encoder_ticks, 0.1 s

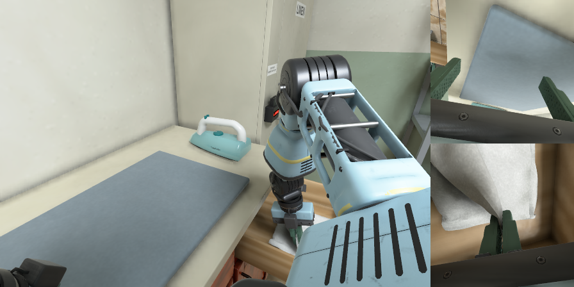R joints -17 132 -42 99 -21 28 44, 219 -643 769, -28 -3 -96, -95 -10 29, 4. L joints 109 6 -74 102 -106 74 -164, 435 -152 982, 13 -55 -83, 98 22 1, 110. Torso joints 386. Head -59 25. Camera 170 -79 1322, 47 -78 -42, -86 -52 0
1851,3555,1574,3170,1807,2368,2546,4,3285,2116,1210,3210,838,2889,182,110,386,1377,2329

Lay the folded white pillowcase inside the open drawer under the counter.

1776,3588,1602,3141,1817,2429,2589,0,3285,2117,1210,3210,838,2889,182,110,386,1378,2329
